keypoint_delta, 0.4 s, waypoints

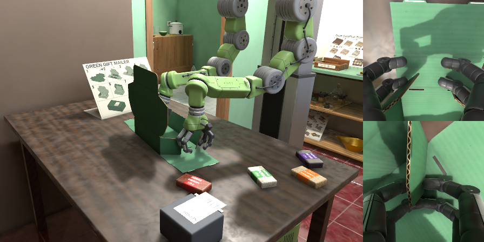R -130 535 1270, -34 93 -18, 3 20 98, 0, tips 18 -9 131, 18 6 129, -18 4 129, -18 -5 129. L 62 516 1056, 0 100 0, -86 0 -50, 49, tips 18 33 131, 18 -32 131, -18 -33 131, -18 32 131. Base. Camera 544, 1 35 94, 100 -2 0

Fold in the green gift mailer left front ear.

R500513501503500496503501496t500518486i500475483m500476481r500524481 L463498523503499502495499498t500499500i500500501m500502500r500500500 B500500500
